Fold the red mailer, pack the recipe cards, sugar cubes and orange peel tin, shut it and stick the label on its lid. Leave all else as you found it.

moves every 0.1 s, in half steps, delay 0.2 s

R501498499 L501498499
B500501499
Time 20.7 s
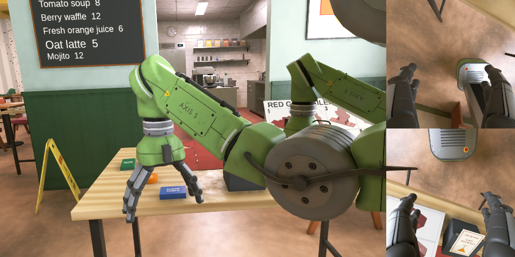C512 R574565403500600500410500457126t518426647i518574647m482574647r482426647e632530360 L488565369500600500590500543126t518574647i518426647m482426647r482574647e542529320

B500505498
R501500499 B501510496
B501515493
B501519491
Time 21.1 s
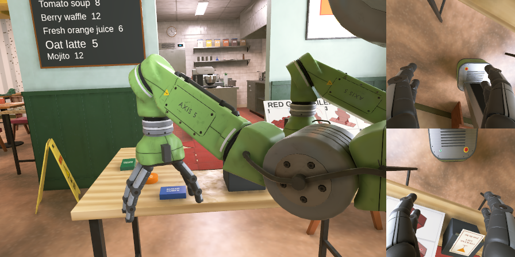C512 R573565403500600500409500458126t518426647i518574647m482574647r482426647e631530360 L488565369500600500591500542126t518574647i518426647m482426647r482574647e542529320

B501524489
B502528487
B502533485
B502537483
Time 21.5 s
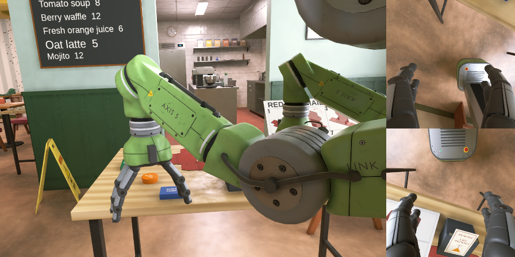C512 R567565400500600500408500460126t518426647i518574647m482574647r482426647e625530356 L481565369500600500592500540126t518574647i518426647m482426647r482574647e534529319

B503541482
B503545480
B503548478
B504551476
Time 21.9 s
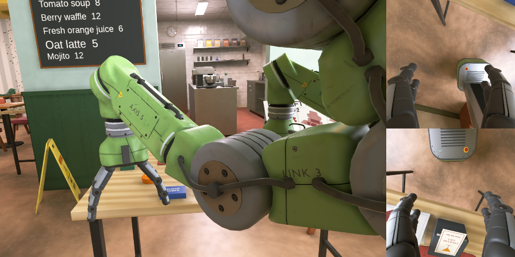C512 R556565396500600500406500465126t518426647i518574647m482574647r482426647e612530350 L468565369500600500594500535126t518574647i518426647m482426647r482574647e520529317

B504555475
B504558474
B504560473
B505562472
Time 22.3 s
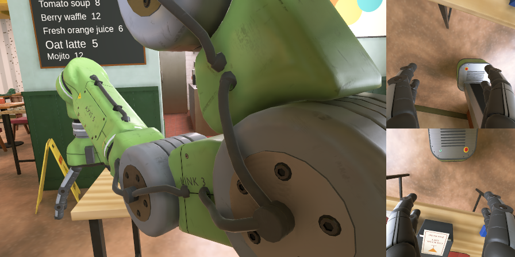C512 R541565392500600500404500472126t518426647i518574647m482574647r482426647e594530341 L451565371500600500596500528126t518574647i518426647m482426647r482574647e499529315

B505563471
B505565470
B505566470
B505568469
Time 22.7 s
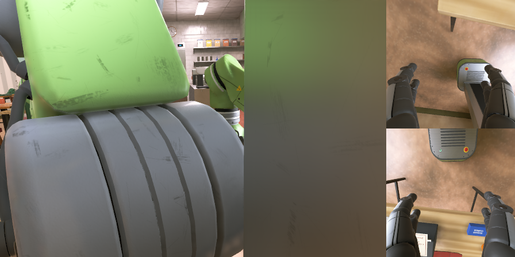C512 R522565388500600500402500481126t518426647i518574647m482574647r482426647e570530333 L431565375500600500598500519126t518574647i518426647m482426647r482574647e474529315

B505568469
B505568469
B506568469
B506567469
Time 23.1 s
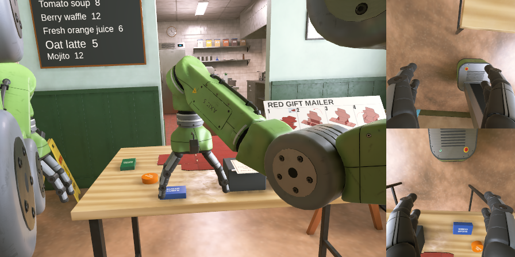C512 R501565385500600500400500490126t518426647i518574647m482574647r482426647e545530327 L409565382500600500600500510126t518574647i518426647m482426647r482574647e447529318

B505567469
B505566470
B505563471
B505561472
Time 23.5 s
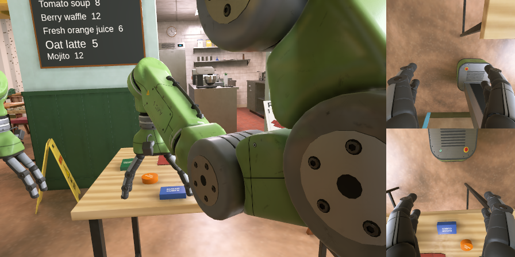C512 R481565385500600500400500500126t518426647i518574647m482574647r482426647e518530322 L389565390500600500600500500126t518574647i518426647m482426647r482574647e420529323

B504560473
B504558474
B504554475
B504551477
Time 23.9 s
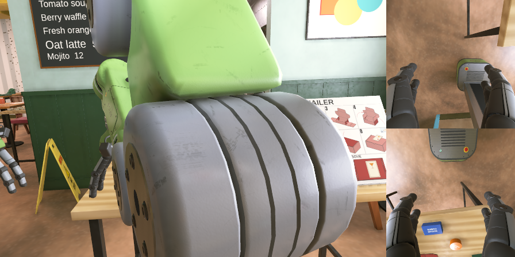C512 R462565387500600500400500508126t518426647i518574647m482574647r482426647e494530321 L371565400500600500600500492126t518574647i518426647m482426647r482574647e396529330

B503548478
B503544480
B503540482
B502536483
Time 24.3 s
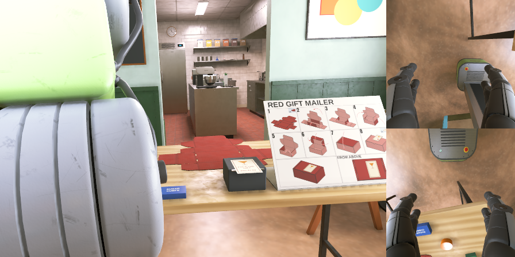C512 R447565389500600500401500515126t518426647i518574647m482574647r482426647e473530321 L357565409500600500599500485126t518574647i518426647m482426647r482574647e376529337

B502532485
B502528487
B501523489
B501519492
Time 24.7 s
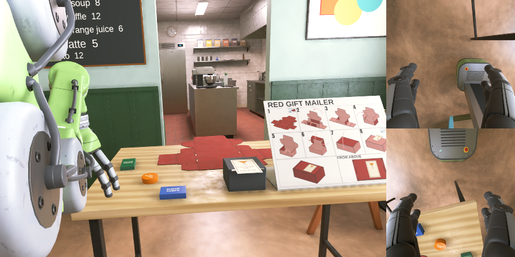C512 R436565391500600500402500520126t518426647i518574647m482574647r482426647e459530322 L347565415500600500598500480126t518574647i518426647m482426647r482574647e363529344

B501514494
B500509496
hold
B501503498
